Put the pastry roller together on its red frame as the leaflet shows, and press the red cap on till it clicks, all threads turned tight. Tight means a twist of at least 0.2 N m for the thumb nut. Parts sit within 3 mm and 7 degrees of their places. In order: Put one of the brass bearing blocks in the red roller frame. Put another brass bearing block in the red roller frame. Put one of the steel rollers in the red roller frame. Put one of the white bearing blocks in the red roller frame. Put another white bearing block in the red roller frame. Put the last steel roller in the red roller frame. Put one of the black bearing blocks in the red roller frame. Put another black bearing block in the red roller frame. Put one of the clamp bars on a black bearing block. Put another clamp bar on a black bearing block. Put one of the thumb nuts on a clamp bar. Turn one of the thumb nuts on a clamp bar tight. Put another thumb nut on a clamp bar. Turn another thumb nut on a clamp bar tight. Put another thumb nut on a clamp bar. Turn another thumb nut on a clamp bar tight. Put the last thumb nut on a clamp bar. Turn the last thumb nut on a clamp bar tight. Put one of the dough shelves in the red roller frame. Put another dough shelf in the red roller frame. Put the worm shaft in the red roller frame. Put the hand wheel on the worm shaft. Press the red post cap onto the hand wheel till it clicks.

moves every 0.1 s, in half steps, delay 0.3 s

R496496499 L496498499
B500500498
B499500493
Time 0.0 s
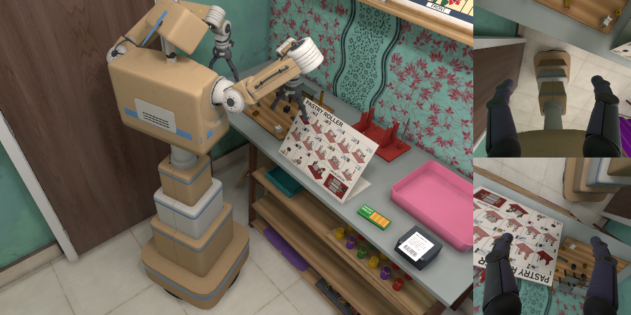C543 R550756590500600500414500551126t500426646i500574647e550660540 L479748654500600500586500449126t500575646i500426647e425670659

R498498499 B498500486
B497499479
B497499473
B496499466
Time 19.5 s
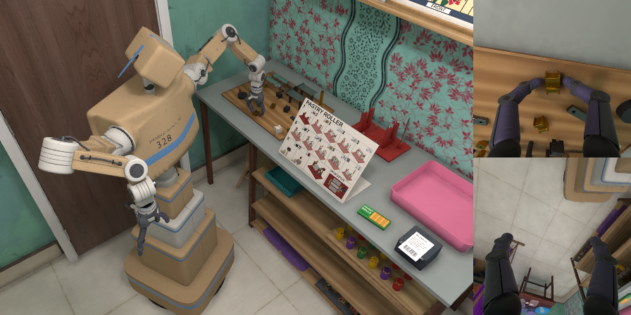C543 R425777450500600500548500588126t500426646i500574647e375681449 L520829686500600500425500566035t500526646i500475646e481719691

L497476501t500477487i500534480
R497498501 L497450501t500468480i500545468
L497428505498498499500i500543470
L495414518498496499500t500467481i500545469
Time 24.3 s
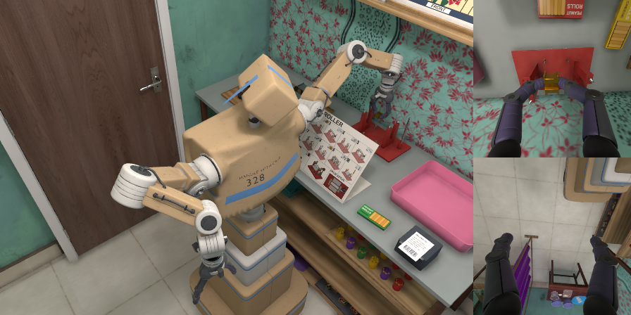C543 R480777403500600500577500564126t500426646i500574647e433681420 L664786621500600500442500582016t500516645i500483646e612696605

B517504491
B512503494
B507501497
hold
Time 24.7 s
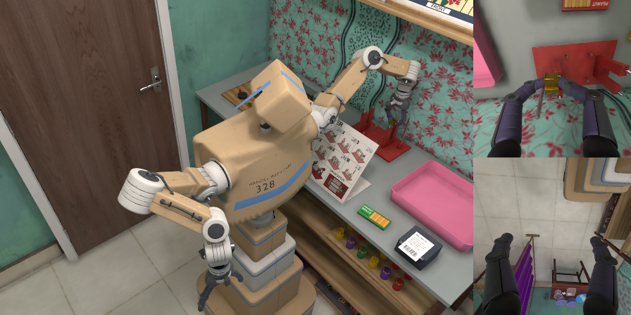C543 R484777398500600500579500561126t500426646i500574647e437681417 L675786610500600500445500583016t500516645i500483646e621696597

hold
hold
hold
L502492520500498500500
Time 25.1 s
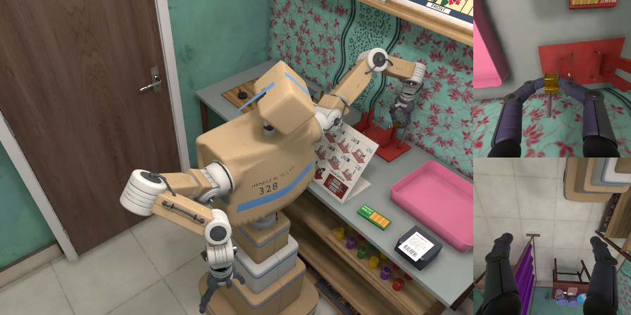C543 R484777397500600500579500561126t500426646i500574647e438681415 L677786607500600500445500584016t500516645i500483646e624696593

L504486545500496500500
L503488553500494500500
L504494549
L501504536500496500500t500468482i500546468
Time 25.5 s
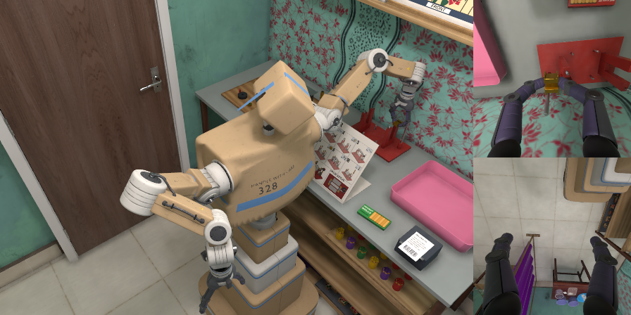C543 R485777397500600500579500561126t500426646i500574647e439681415 L678785612500600500444500583016t500516645i500483646e626698592

L500510522
L499514510
L498512504
L496510502
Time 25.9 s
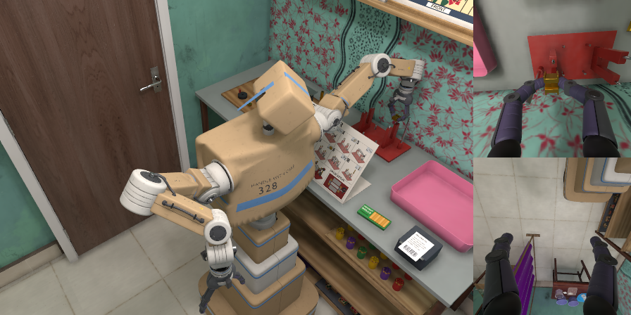C543 R485777397500600500579500561126t500426646i500574647e439681415 L679786619500600499442500581016t500516645i500483646e628701592

L496506500
hold
hold
hold
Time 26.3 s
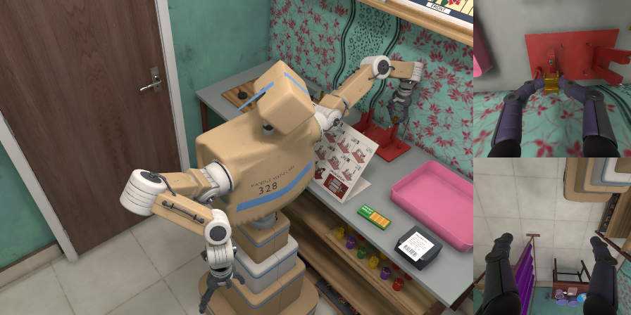C543 R485777397500600500579500561126t500426646i500574647e439681415 L679789620500600500442500581016t500516645i500483646e629703593

L500508502
L500518502502498500500
L500518502
L498512502
L498508502500500498500
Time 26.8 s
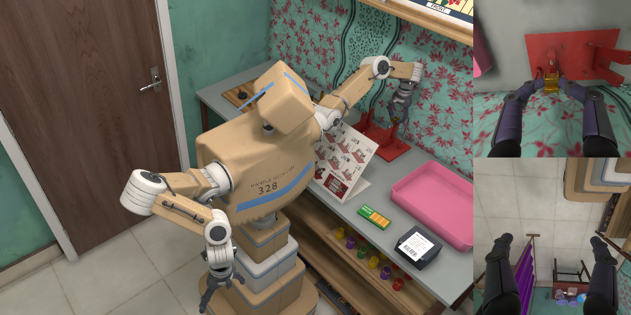C543 R484777397500600500579500561126t500426646i500574647e439681415 L680791620500600500442500581016t500516645i500483646e630705593

L498504500
L496500500
L496498500
hold
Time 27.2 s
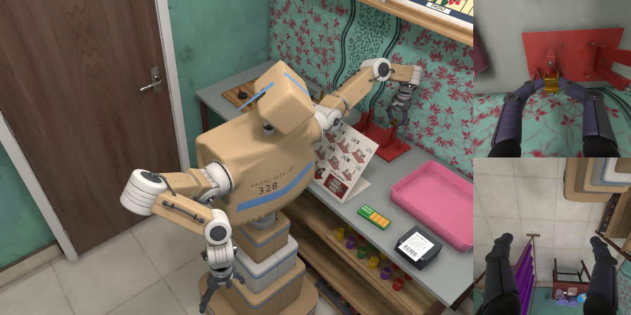C543 R485777397500600500579500561126t500426646i500574647e439681415 L680794621500600501441500581016t500516645i500483646e630707593

hold
L496506500498500500500
L496514500
L498514500
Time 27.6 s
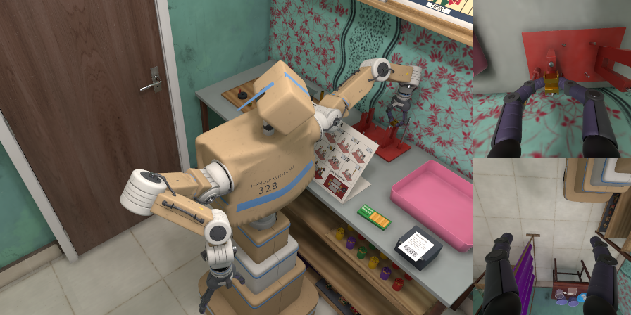C543 R485777397500600500579500561126t500426646i500574647e439681415 L680795620500600501441500581016t500516645i500483646e630707594

L498508502
L496504500
hold
hold
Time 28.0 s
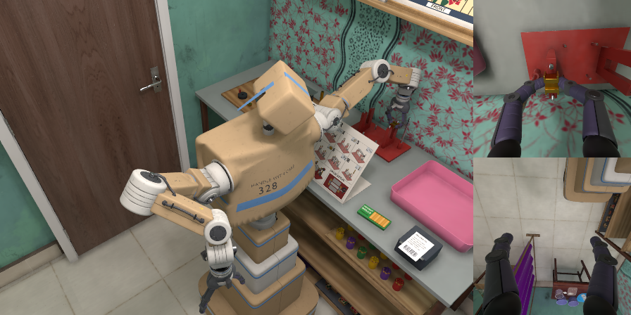C543 R485777397500600500579500561126t500426646i500574647e439681415 L680798620500600500441500581016t500516645i500483646e630709594

L498512500
L498530500
L498546500
L496554500
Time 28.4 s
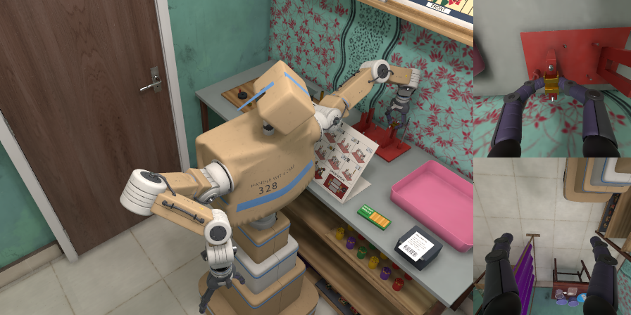C543 R484777397500600500579500561126t500426646i500574647e439681415 L680800620500600500441500581016t500516645i500483646e630710594

L496554500
L498546500
L498534500
L496524500
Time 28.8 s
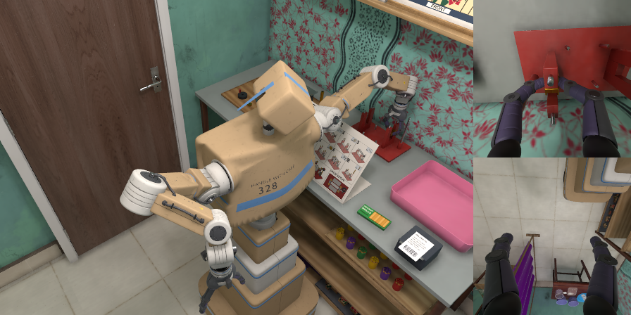C543 R485777397500600500579500561126t500426646i500574647e439681415 L680811620500600500441500581016t500516645i500483646e632718595

L496514500
L496510500
hold
hold
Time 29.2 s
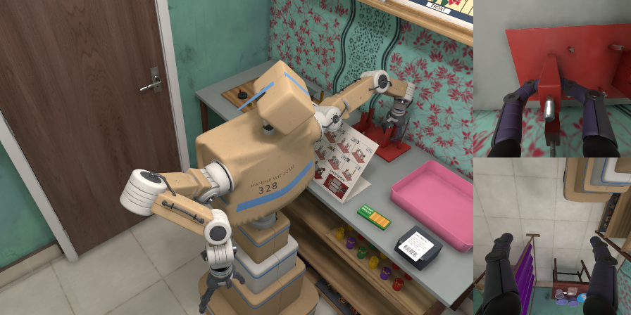C543 R485777397500600500579500561126t500426646i500574647e439681415 L680818620500600500441500581016t500516645i500483646e633721595

hold
L498500500t500475488i500537478
Lt500491497i500514495
Lt500501500i500499500
Lt500503500i500497500
Lt500504500i500496500
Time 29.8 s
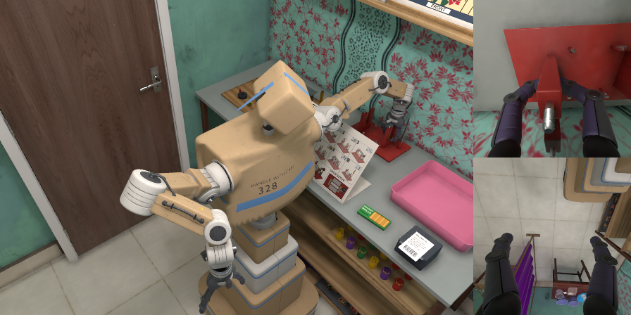C543 R484777397500600500579500561126t500426646i500574647e439681415 L680818620501600500441500581016t500516645i500483646e633722595

Lt500507500i500493500
L496496502t500507500
Lt500504500
L496492502i500499501
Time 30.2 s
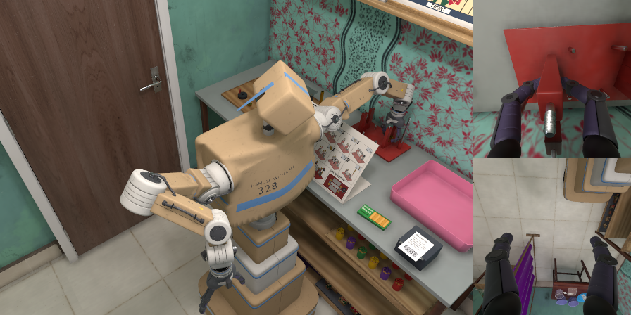C543 R485777397500600500579500561126t500426646i500574647e439681415 L680819620500600500441500581023t500520645i500480646e633723595

L498476500
L498456500
L498426500
L496402502
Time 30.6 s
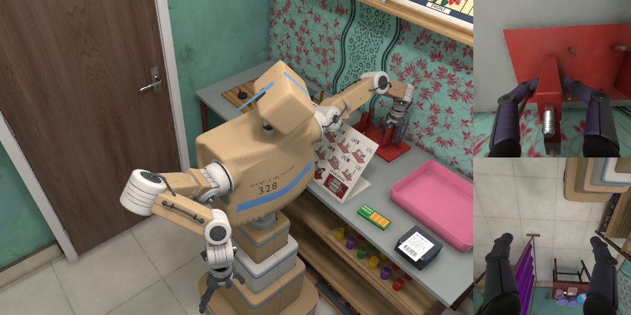C543 R485777397500600500579500561126t500426646i500574647e439681415 L680818620500600500441500581035t500526646i500474646e633721595

L494394501
L492398501498498500500
L481424510498494500500
L470450519498490502500
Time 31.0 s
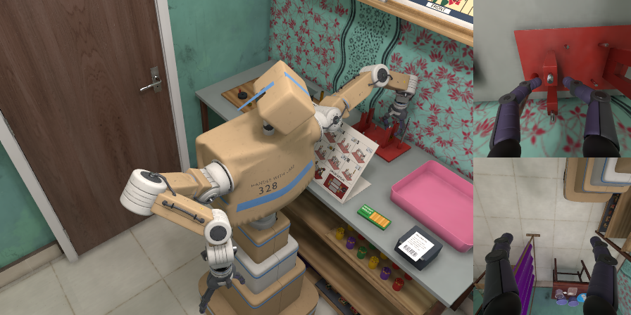C543 R485777397500600500579500561126t500426646i500574647e439681415 L680805621501600500441500581035t500526646i500475647e631713595

L459478526500488502500
L457494528500486500500
L459502526500488500500
L466504521500490500500
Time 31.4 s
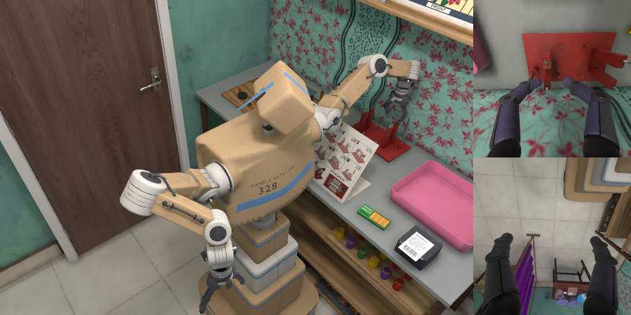C543 R484777397500600500579500561126t500426646i500574647e439681415 L676788624501600500437501578035t500526646i500475647e625702596

L481500510
L492498503
hold
hold
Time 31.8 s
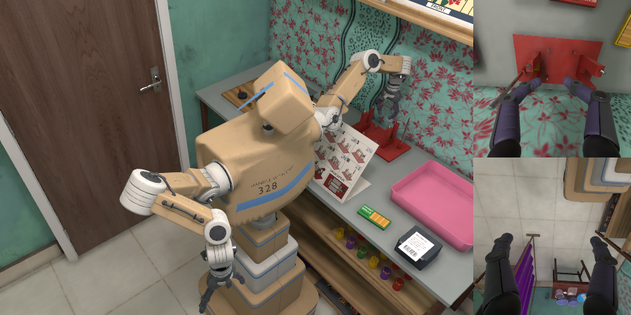C543 R484777397500600500579500561126t500426646i500574647e439681415 L669789628501600500431501573035t500526646i500475647e620702600

hold
B496498500
B488494500
B479490499
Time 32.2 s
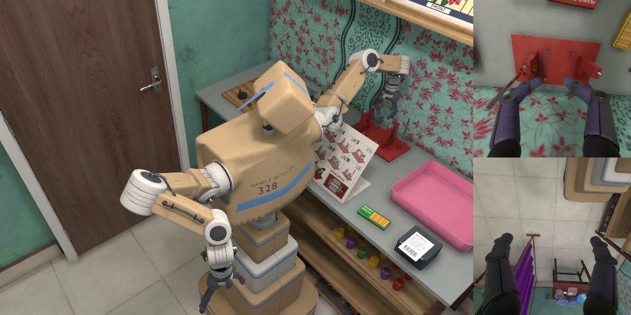C543 R485777397500600500579500561126t500426646i500574647e439681415 L668789629501600500431501572035t500526646i500475647e620702600

B470487499
B462483500
B456479500
B449476499
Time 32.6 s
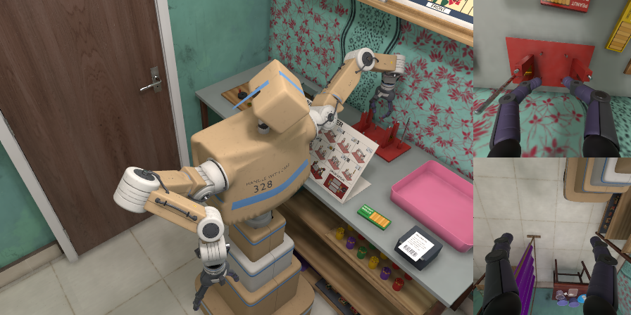C543 R478777400500600500579500561126t500426646i500574647e433681418 L662789632501600500431501572035t500526646i500475647e615701603

B445475499
B441473499
B438471499
B437471499
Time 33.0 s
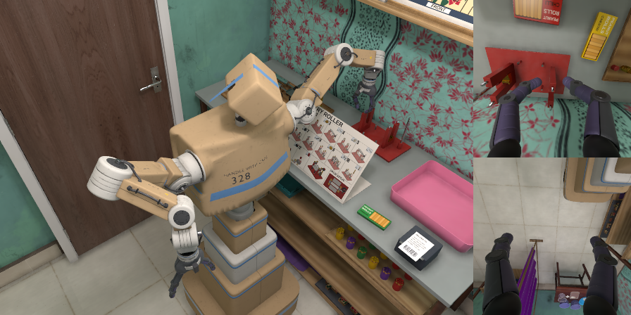C543 R458777410500600500580500561126t500426646i500574647e415681427 L642789642501600500431501572035t500526646i500475647e597701612

B437471499
B439472499
B442473500
B447475500
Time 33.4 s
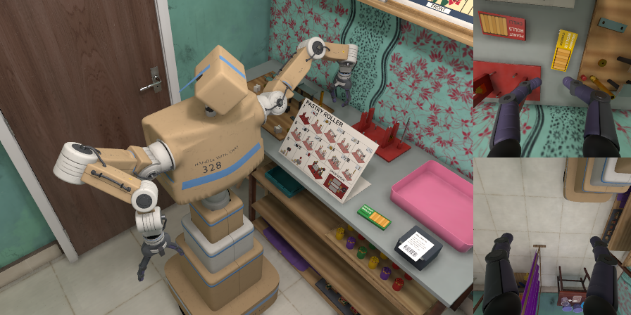C543 R428777426500600500580500560126t500426646i500574647e383681444 L613789657501600500431501573035t500526646i500475647e565702629

B452478499
B458481499
B464484500
B473488500
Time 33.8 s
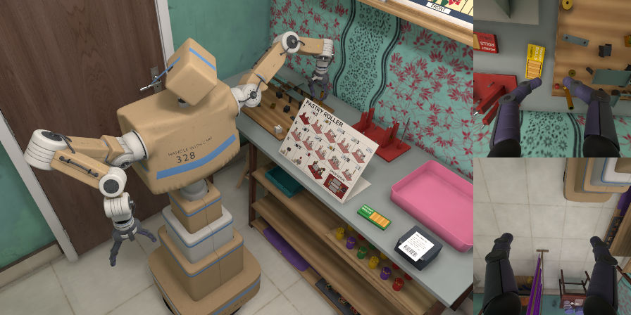C543 R405777438500600500580500560126t500426646i500574647e360681457 L591789669501600500431501573035t500526646i500475647e543702640

B483492499
B491495500
hold
hold
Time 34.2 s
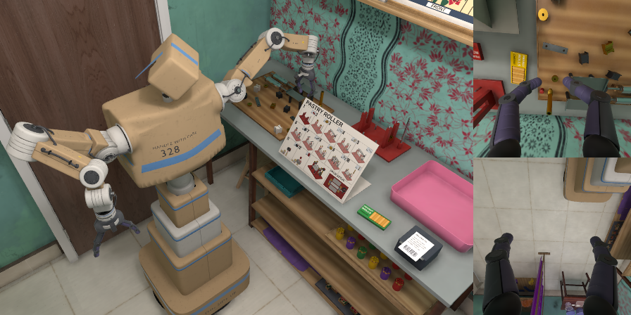C543 R394777444500600500580500560126t500426646i500574647e350681462 L579789675501600499431501573035t500526646i500475647e533702646

hold
hold
hold
L481506512500494500500
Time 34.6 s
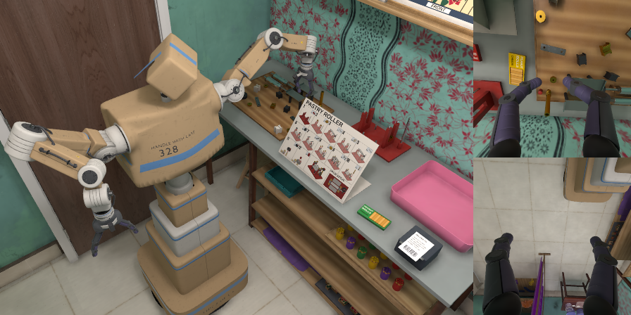C543 R393777444500600500580500560126t500426646i500574647e347681463 L579789675501600500431501573035t500526646i500475647e530702647

L464516525500488500500
L440530543500480500500
L421542558500474500500
L412546565500472500500
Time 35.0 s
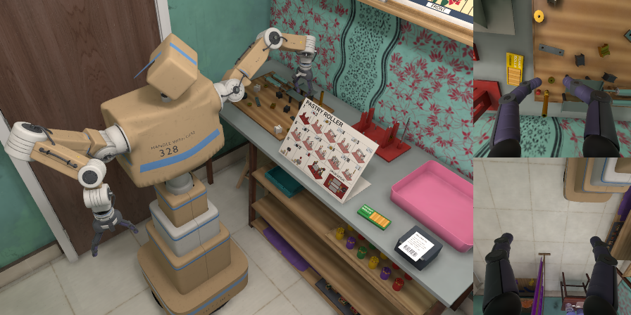C543 R393777444500600500580500560126t500426646i500574647e347681463 L575791678501600500428501570035t500526646i500475647e528702649

L410548565500470500500
L413548563500470500500
L421544558502474502500
L438536543502480502500
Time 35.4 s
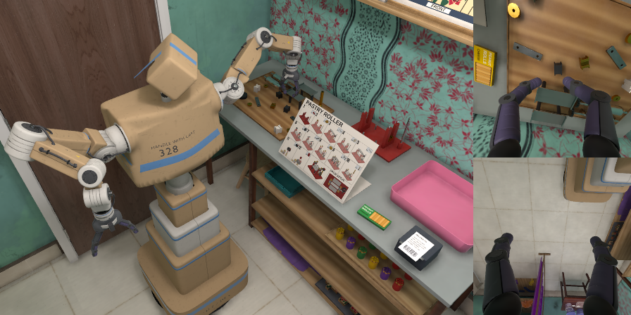C543 R393777445500600500580500560126t500426646i500574647e347681463 L558801691501600499415501553035t500526646i500475647e517708658

L455532531502486500500
L474526518502492500500
L487522507
L496516502500498500500
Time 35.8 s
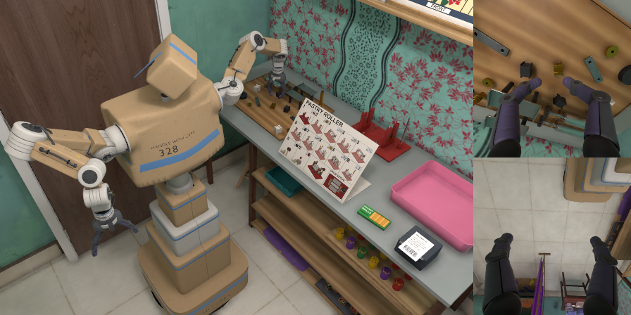C543 R393777445500600500580500560126t500426646i500574647e348681463 L546810700500600500409501540035t500526646i500475647e512713662

L498512500
L498508500
L498506500
hold
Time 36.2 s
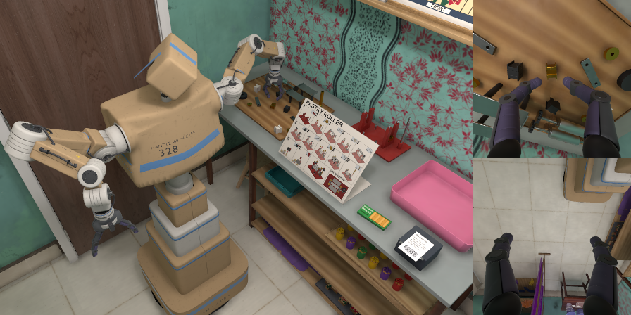C543 R393777445500600500580500560126t500426646i500574647e348681463 L543815702500600500407501538035t500526646i500475647e510717663

hold
hold
L500514500502498500500
L502530500502496502500
L504538498500496502500
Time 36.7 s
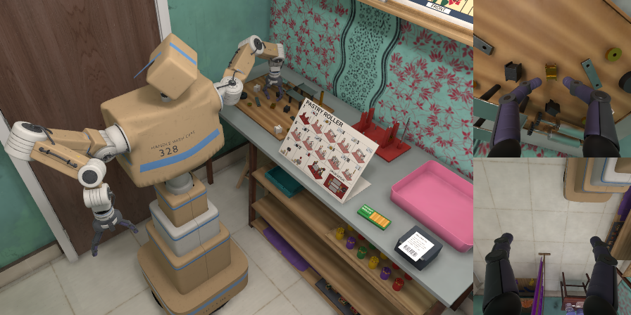C543 R393777445500600500580500560126t500426646i500574647e348681463 L543816702500600500407500538035t500526646i500475647e511719663

L502536498
L500528498
L498520500
L498512500
